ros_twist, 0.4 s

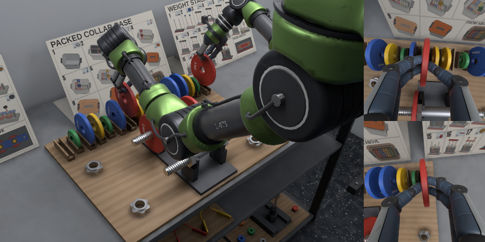R 767 -285 162, 37 -1 -93, -1 -100 0, 5, tips 0 -10 145, 12 11 146, -12 12 146. L 771 59 176, 38 -1 -92, -3 -100 0, 5, tips 0 12 145, 12 -10 147, -12 -10 146. Base. Camera -105 629 870, 57 -53 -62, -66 -75 4

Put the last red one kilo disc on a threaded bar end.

right_twist: {linear: {x: -0.188, y: 0.064, z: 0.021}, angular: {x: -0.03, y: 0.01, z: -0.02}}
right_gripper: {position: 0.000}
right_thumb: {thumb_x: 0.000, thumb_y: 0.000, thumb_z: 0.000}
right_index: {index_x: 0.000, index_y: 0.000, index_z: 0.000}
right_middle: {middle_x: 0.000, middle_y: 0.000, middle_z: 0.000}
left_twist: {linear: {x: -0.171, y: 0.085, z: 0.106}, angular: {x: 0.05, y: -0.03, z: -0.10}}
left_gripper: {position: 0.000}
left_thumb: {thumb_x: 0.000, thumb_y: 0.000, thumb_z: 0.000}
left_index: {index_x: 0.000, index_y: 0.000, index_z: 0.000}
left_middle: {middle_x: 0.000, middle_y: 0.000, middle_z: 0.000}
cmd_vel: {linear: {x: 0.000, y: 0.000}, angular: {z: 0.000}}
